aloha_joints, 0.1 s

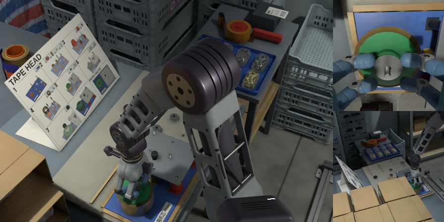R joints 17 14 137 0 28 73, 649 -105 103, 1 0 -100, 1 -100 0, 30, tips 19 -23 130, 18 23 130, -18 23 130, -18 -23 130. Torso joints 334. Base. Camera 232 489 1169, 32 -61 -72, -89 -46 0
[0.296, 0.249, 2.398, -0.002, 0.487, 1.270, 0.24, 0.019, -0.023, 0.130, 0.018, 0.023, 0.130, -0.018, 0.023, 0.130, -0.018, -0.023, 0.130, 0.334, 0.000, 0.000, 0.000]

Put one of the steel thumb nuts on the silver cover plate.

[0.296, 0.209, 2.386, -0.002, 0.539, 1.270, 0.24, 0.019, -0.023, 0.130, 0.018, 0.023, 0.130, -0.018, 0.023, 0.130, -0.018, -0.023, 0.130, 0.334, 0.000, 0.000, 0.000]
